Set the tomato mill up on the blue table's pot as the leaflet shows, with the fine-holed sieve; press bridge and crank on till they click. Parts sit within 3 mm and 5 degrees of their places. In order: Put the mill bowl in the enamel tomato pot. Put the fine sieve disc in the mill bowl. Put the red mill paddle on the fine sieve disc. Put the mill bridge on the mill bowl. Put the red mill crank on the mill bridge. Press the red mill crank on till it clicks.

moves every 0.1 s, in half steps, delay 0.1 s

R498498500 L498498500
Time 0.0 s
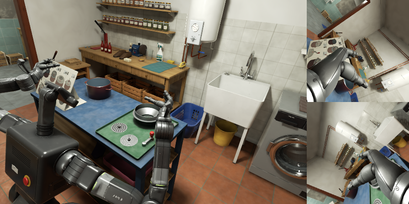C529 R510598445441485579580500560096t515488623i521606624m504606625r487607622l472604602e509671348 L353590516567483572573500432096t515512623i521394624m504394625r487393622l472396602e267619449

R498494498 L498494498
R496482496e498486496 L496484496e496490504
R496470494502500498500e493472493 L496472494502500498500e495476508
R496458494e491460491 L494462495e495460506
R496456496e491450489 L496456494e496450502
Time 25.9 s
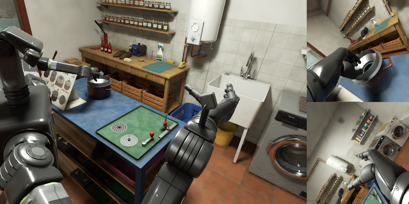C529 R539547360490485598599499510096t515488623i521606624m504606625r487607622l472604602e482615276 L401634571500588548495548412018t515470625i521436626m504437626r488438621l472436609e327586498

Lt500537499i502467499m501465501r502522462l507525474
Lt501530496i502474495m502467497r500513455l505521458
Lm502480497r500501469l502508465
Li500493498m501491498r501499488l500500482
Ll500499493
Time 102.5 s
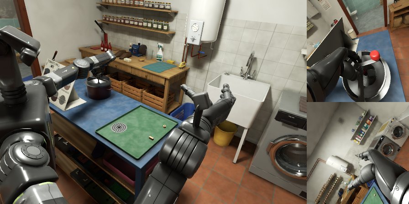C529 R537547360490485598600499510096t515488623i521606624m504606625r487607622l472604602e478614275 L398636595495598519599508485029t515475625i524432626m506431626r490459564l478460558e396594508

L498472494r500501501l501500501e486482503
L499482492e471478510
Re498500498 L499490490r500501501e469480509
hold
hold
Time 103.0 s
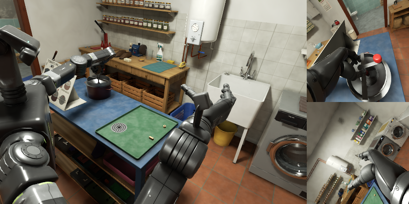C529 R537547359490485598600499510096t515488623i521606624m504606625r487607622l472604602e477614275 L398630593494598519599509485028t515475625i524432626m506431626r490460566l479461559e392588509

hold
hold
hold
Lt500496500i500503500m500503500
Lt500494500i500506500m500506500
Lt500494500
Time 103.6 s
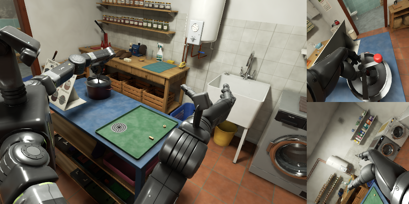C529 R537547359490485598600500510096t515488623i521606624m504606625r487607622l472604602e478614275 L398630593495598519599508485025t515473625i524434626m506433626r490460566l479461559e390588509

Lt500495500i500506500m500506500
Lt500495500i500506500m500506500
Lt500495500i500506500m500506500
Lt500495500i500506500m500506500
Lt500495500i500506500m500506500
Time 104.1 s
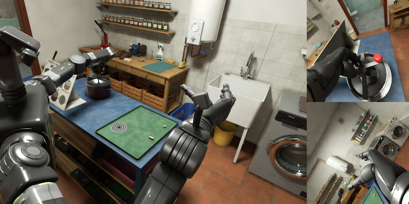C529 R537547359490485598600500510096t515488623i521606624m504606625r487607622l472604602e478614275 L398630593495598519599508485008t515465625i524442626m506442626r490460566l479461559e390588509

Lt500495500i500506500m500506500
Lt500495499
Lt500494498i499505498m500504498
L500504498t501489496i498506497m500506497r500500498l500500498
L500512498t501487495i498506497m499507496r500500497
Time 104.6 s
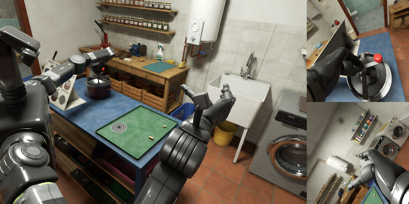C529 R537547359490485598600500510096t515488623i521606624m504606625r487607622l472604602e478614275 L398630593495598519599508485000t515458624i524450625m506450625r490460566l479461559e390588509

L498518500t500496499i499502499m500502499l501500497
L498524500r500500497l500500498
L500530502t500494498i499504499m500502500r500500497l500500498
L500536504t501486495i498508497m499505498l500499498
L500536504t501481491i497512495m499508496r500499498l500499498
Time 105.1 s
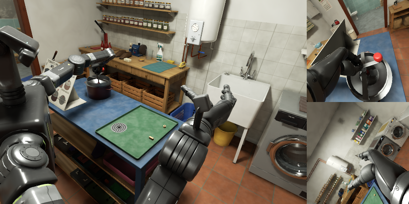C529 R537547358490484598600499510096t515488623i521606624m504606625r487607622l472604602e478614275 L398631592495598521599509485000t516456623i524449626m506451623r491460561l479460555e390589509

Lt501482492m499508497r500499497l500499498
L497524508l500499498
L497514508i495512495r499499498l500499498
L497504508
L496496506
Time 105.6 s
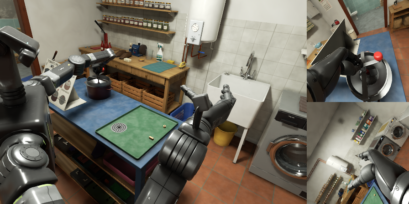C529 R537547359490485598600499510096t515488623i521606624m504606625r487607622l472604602e478614275 L399632592495598520599508485000t517452622i525449626m505457621r490459558l478459552e390589509

L498490502r500499498l500500499
L498484500t501488495i496510496m501501499
Lt501486494i496511496m500502499r500499499
L500494496t501485493i496511495
Lt501487494m500502499r500499500
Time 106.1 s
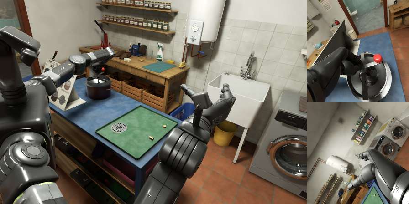C529 R537547359490485598600500510096t515488623i521606624m504606625r487607622l472604602e478614275 L398630593495598519599508485000t516452622i525448626m505457622r490458556l478458551e390588509

Li496511495
Lt501486493
Lt500488494i496509496m500501499
Lt499502499i498499499m500490502r500500503l500500502
Lt498520502i500487501m500478504r500503505l501503505
Lt497527502i499485500m501473504r500502508l501502507
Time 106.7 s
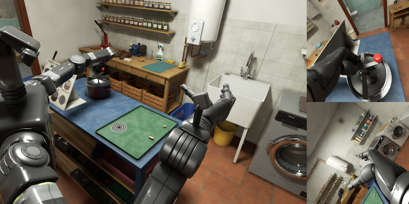C529 R537547359490485598600500510096t515488623i521606624m504606625r487607622l472604602e478614275 L398630593495598519599508485000t517452622i525447626m506455621r490457557l478458552e390588509

Li500484500m500479503
Lr500500504l500500503
Lt500503500l500500502
hold
L498500498t501499501i499501500m501500500r500500501
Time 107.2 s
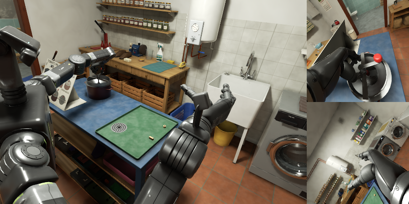C529 R537547359490485598600500510096t515488623i521606624m504606625r487607622l472604602e478614275 L398630593495598519599508485035t514478624i525428626m506429625r490459565l479461559e390588509

L496508498
L494514498
L494518498
L498514498
L500506500
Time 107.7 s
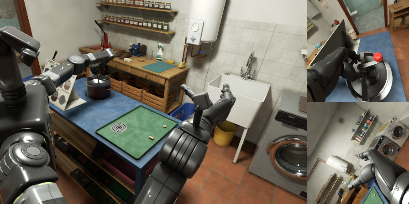C529 R537547359490485598600500510096t515488623i521606624m504606625r487607622l472604602e478614275 L398633593495598520599508485034t515477625i524429626m507429625r490459566l479461560e388589510

L500500500
L500498498
hold
hold
Lt500494500i500507500m500505500
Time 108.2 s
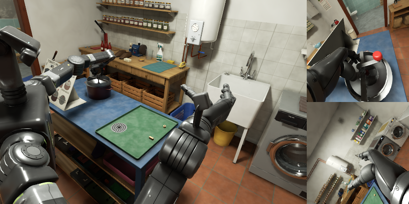C529 R537547359490485598600500510096t515488623i521606624m504606625r487607622l472604602e478614275 L398634593495598519599508485034t515477625i524429626m507429625r490459566l479461560e388589510

hold
Lt500494500i500507500m500505500
Lt500495500i500507500m500505500
Lt500495500i500507500m500505500
Lt500500499i500502499m500505500
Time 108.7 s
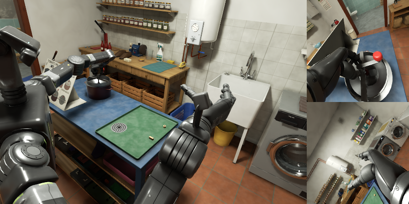C529 R537547359490485598600500510096t515488623i521606624m504606625r487607622l472604602e478614275 L398634593495598519599508485019t515471625i524438626m507436625r490459566l479461560e388589510

Lt501494498i499505498m499502499
Lt502483495i498510497m499506497r500500498l500500498
Lt503473491i497514495m499510495r500500497l501500497
hold
L500496498i498514495r500500497l501499497
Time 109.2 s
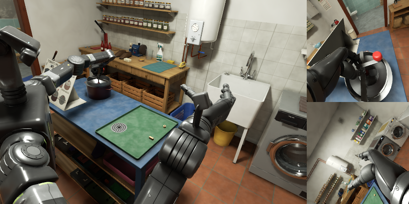C529 R537547359490485598600500510096t515488623i521606624m504606625r487607622l472604602e478614275 L398634593495598519599508485015t515469624i524439626m506438625r490460564l479461558e388589510

L498492498m500510496r500500497
L498490498r500500497l500500498
Lt502480493i497512496m500508497r500500497l500500498
Ll500500498
Lr500499497l500499498
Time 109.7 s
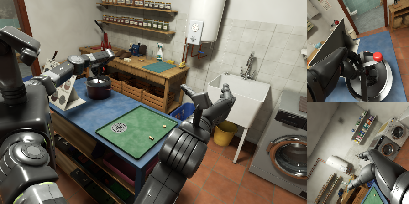C529 R537547360490485598600500510096t515488623i521606624m504606625r487607622l472604602e478614275 L398633593495598519599508485015t514469624i525439626m506437625r490460559l479460554e388589510

Lt503480493l500499498
hold
L498496498500502498500r499499499l500499499
L498498500500506498500
L496498502502508498500t503478492i497513495m500509496
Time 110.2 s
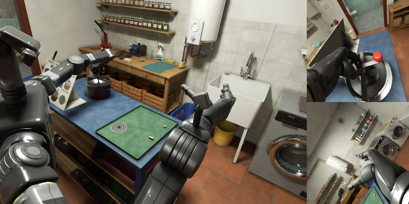C529 R537547360490485598600500510096t515488623i521606624m504606625r487607622l472604602e478614275 L398633593496598519598508484015t514469624i524439626m506437625r490458557l478458551e387589510

L496498500502506500500t503480493r500499499
L498500500502504500500t503478492
Lt503479493r500499499
L500500500500502500500i498512496
hold
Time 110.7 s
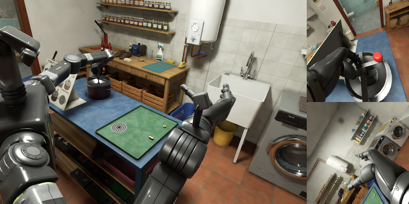C529 R537547359490485598600499510096t515488623i521606624m504606625r487607622l472604602e478614275 L397634594497598521598507480015t514469624i523440626m506438625r490457556l478458551e383588511

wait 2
Lt502488497i499507498m500505498
Lt500499500i500501500m500501500
Lt500501500i500499500m500499500
Lt500501500i500498500m500498500
Lt500501500i500498500m500498500
L498498498t500502500i500497500m500498500
Lt501507499i499491499m500493500r500501502l500501501
Lt501512499i500487499m500487500r500502506l501502505
Lt501515500i500484500m500484500r500501505l500501503
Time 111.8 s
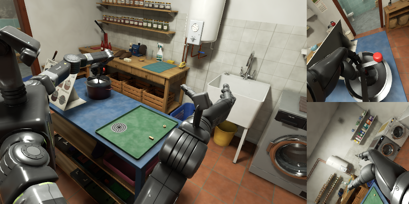C529 R537547359490485598600500510096t515488623i521606624m504606625r487607622l472604602e478614275 L397634594497598520597507479026t514474625i524434626m506433625r490457556l478458551e382588511

Lt500516500i500483500m500483500l501502504
Lt500515500i500485500m500485500r500500502l501502503
Lm500491500r500500502
Lr500500502l500500502
Lr500500502
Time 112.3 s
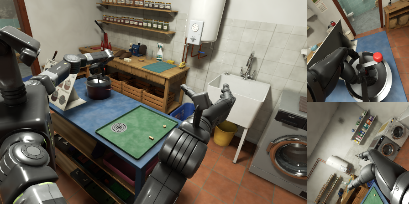C529 R537547359490485598600500510096t515488623i521606624m504606625r487607622l472604602e478614275 L397634594497598520597507479072t515496624i524410626m507409625r490459563l479462557e382588511

Lr500500502
Ll500499501
Lr500501501
Lr500501501
L500490498
L500474498
L500460498502500498500
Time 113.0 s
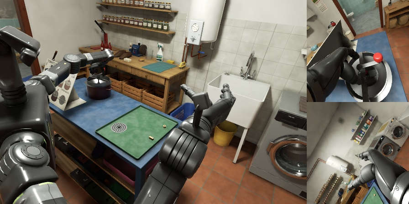C529 R537547360490485598600500510096t515488623i521606624m504606625r487607622l472604602e478614275 L397633594497598520597508479075t515498624i524409626m507408625r490460566l478461559e382588511

L500452498504500498500
L498450496510500497500e474472498
L498452494520502496500e444470501
L495454492528502494500
L495452488533502491500
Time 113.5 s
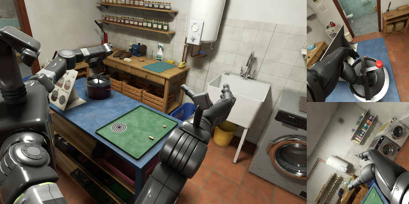C529 R537547359490485598600500510096t515488623i521606624m504606625r487607622l472604602e478614275 L398620594500595531597507479075t515498624i524409626m507408625r490460566l478461559e376582510

L495450486535502491500
L497448486535504491500
L499450484533504491500
L499452482535502491500
L496454480536502493500
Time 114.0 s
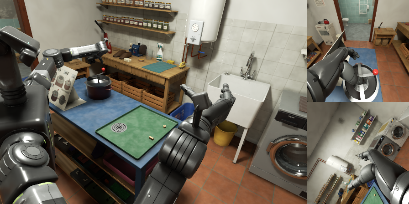C529 R537547359490485598599499510096t515488623i521606624m504606625r487607622l472604602e478614275 L397606591508580560597506478075t515498624i524409626m507408625r490460566l478461559e358582510

L494456478532502493500
L496458478528502494500
L496464480520502494500
L499472486510500497500
L499486492504500500500
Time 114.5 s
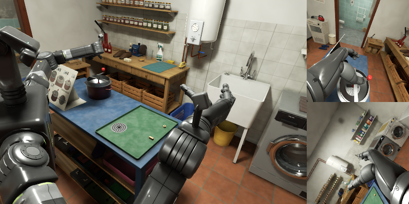C529 R537547359490485598600499510096t515488623i521606624m504606625r487607622l472604602e478614275 L396595586514562577597506478075t515498624i524409626m507408625r490460566l478461559e348586509

hold
L500500500
hold
hold
hold
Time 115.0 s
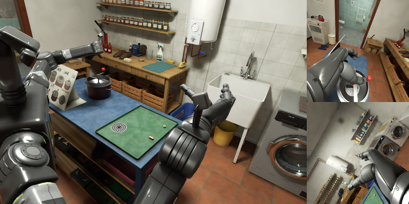C529 R537547359490485598600499510096t515488623i521606624m504606625r487607622l472604602e478614275 L396594586514561578597506478075t515498624i524409626m507408625r490460566l478461559e347587508

hold
hold
hold
hold
hold
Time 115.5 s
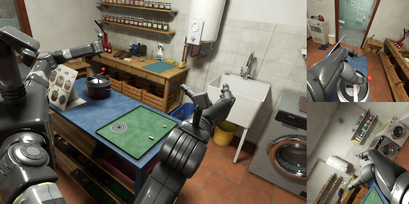C529 R537547359490485598600499510096t515488623i521606624m504606625r487607622l472604602e478614275 L396594586514561578597506478075t515498624i524409626m507408625r490460566l478461559e347587508

done
